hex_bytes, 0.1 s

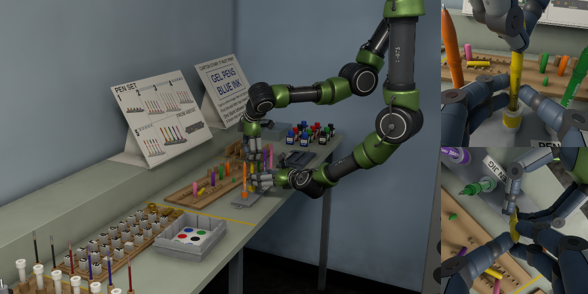R 99 558 1632, 1 100 -2, 42 -2 -91, 0, tips 0 -8 144, 12 9 147, -12 0 143. L 111 621 1632, -88 17 44, 45 0 90, 6, tips 0 12 145, 12 -12 146, -12 -11 146. Base. Camera 1545, 0 30 95, 100 0 0

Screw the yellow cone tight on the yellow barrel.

8057F28007A17EDAB9FF0800800800800800800800800800800800800800800800FFF800800800800800800800800800800800800
